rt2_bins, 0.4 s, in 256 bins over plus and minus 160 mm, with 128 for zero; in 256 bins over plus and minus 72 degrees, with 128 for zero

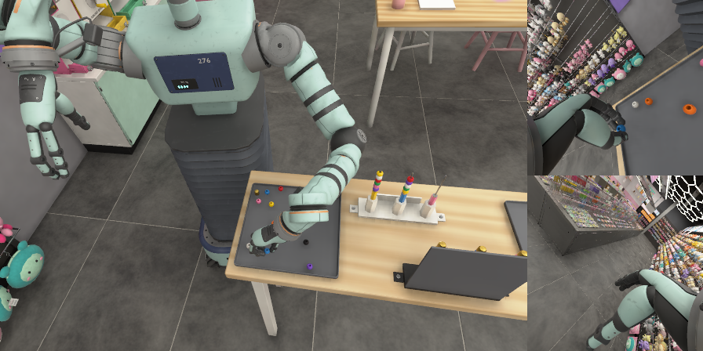R 528 -85 1250, 0 0 -100, 100 0 0, 81, tips 13 -10 103, 18 89 104, 3 90 105. L 512 180 853, 0 0 -100, -17 98 0, 9, tips 12 -28 105, 20 -49 106, 6 -51 105. Base. Camera 866 248 1592, -62 -9 -78, -3 100 -9

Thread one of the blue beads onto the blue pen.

0 128 129 128 128 128 128 0 128 128 128 128 128 128 128 128 128 111 173 164 127 128 157 255 128 128 128 128 128 128 128 128 128 128 128 128
